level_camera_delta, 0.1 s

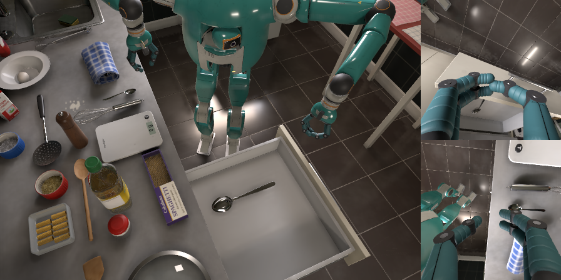R -248 785 843, 0 100 0, -86 0 -50, 30, tips 0 -24 146, 12 23 147, -12 22 147. L 382 944 625, -21 95 -23, 71 -1 -70, 0, tips 0 6 128, 12 -3 130, -12 -3 130. Base. Camera 1832, 0 84 54, 100 0 0

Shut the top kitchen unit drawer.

R500500500500500500499t500501499i500500500m500500500 L499534502500499502500t500500501i500501500m500501500 B500500500
